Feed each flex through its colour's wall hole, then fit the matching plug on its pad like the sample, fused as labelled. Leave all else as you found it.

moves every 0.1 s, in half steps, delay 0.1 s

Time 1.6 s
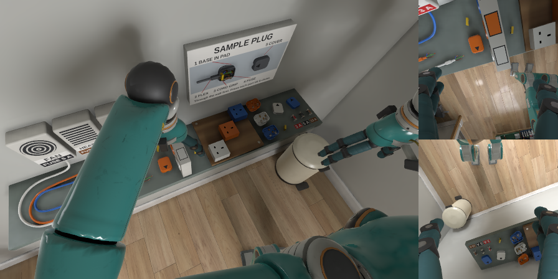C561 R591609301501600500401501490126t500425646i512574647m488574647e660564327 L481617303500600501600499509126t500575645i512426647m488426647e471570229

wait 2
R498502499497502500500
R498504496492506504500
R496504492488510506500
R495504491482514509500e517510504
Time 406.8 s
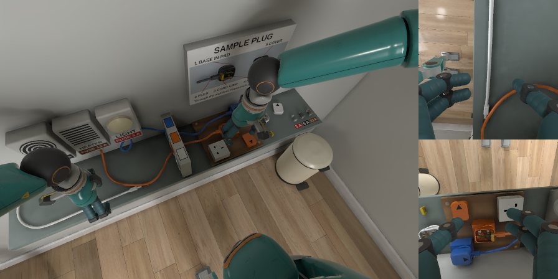C561 R527633325496600499409495459059t500456646i512533647m488531647e593538310 L430649283499600500456500590054t500542642i512471631m488471631e410552222

Rt500512500i500494500m500495500 Lt500489490i500506499m500506499
Rt500512500i500494500m500496500 Lt500491495i500505500m500505500
Rt500513500 Lt500494499i500503500m500504500
Rt500502499i500496499m500497499 Lt500495500i500503500
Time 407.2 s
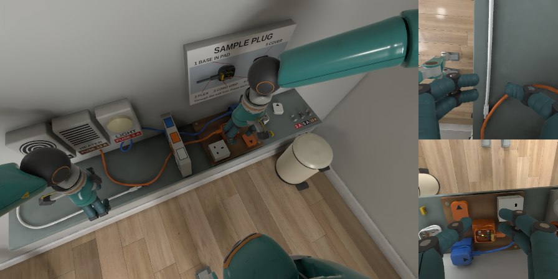C561 R527633325496600499409495459034t500471646i512522647m488522647e593538310 L430649283499600500456500590030t500528629i512481631m488481631e410552222

Rt500503499i500495499m500495499 Lt500492500
Rt500502500i500499500m500499500
Rt500507499i500498500m500498500 Lt500495500
Lt500496500
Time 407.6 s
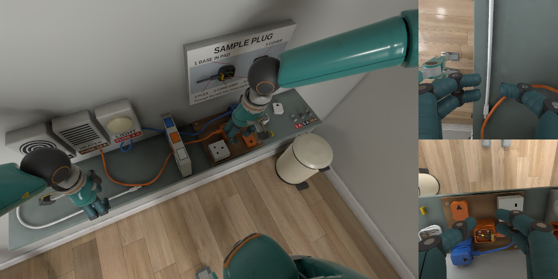C561 R527633325496600499409495459026t500475645i512518646m488518646e593538310 L430649283499600500456500590021t500521630i512483630m488484631e410552222

Rt500501500i500501500m500501500 Lt500498498i500503499m500503499
Rt500500501i500502500 Lt500498500i500501500m500501500
R498502503501500498500 Lt500496498i500504499m500504499
R480512515504500488500 Lt500499501i500499501m500499501
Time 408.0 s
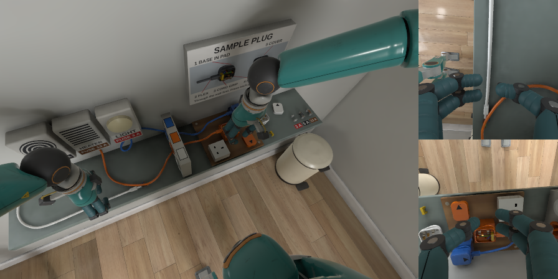C561 R527633325496600499409495459023t500479645i512519646m488519646e593538310 L430649283499600500456500590015t500518629i512485630m488485630e410552222

R464526530509500479500
R453532537511498473500
R453532537512498471500 Li500499500m500499500
R460528532511498476500
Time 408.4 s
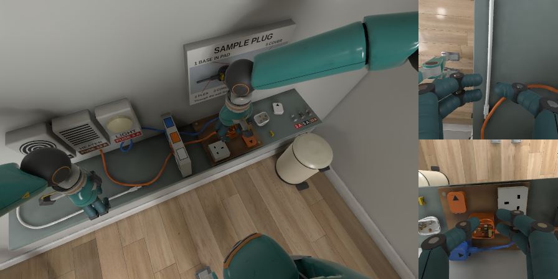C561 R521637331509600504409510459023t500479646i512520646m488519646e578542311 L430649283499600500456500590015t500517629i512485631m488485631e410552222

R469522526509500482500e427530486
R477516520507500488500
R482512514506498492500
R492508507504498495500
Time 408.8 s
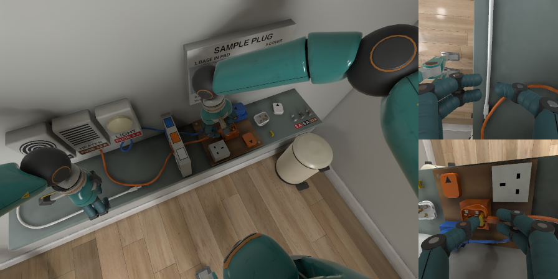C561 R514642337523597510412525460023t500479646i512520646m488519646e562550309 L430649283499600500456500590015t500517630i512484631m488485631e410552222

hold
R500500500
hold
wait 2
R500508500
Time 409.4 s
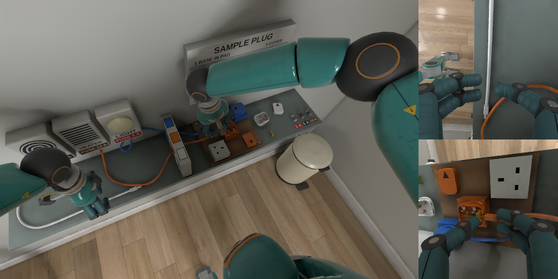C561 R513643338525596512413528459023t500479646i512520646m488519646e559551308 L430649283499600500456500590015t500517630i512484631m488485631e410552222

R500518503501502498500
R500524503
R500524500500500500500
R501528498
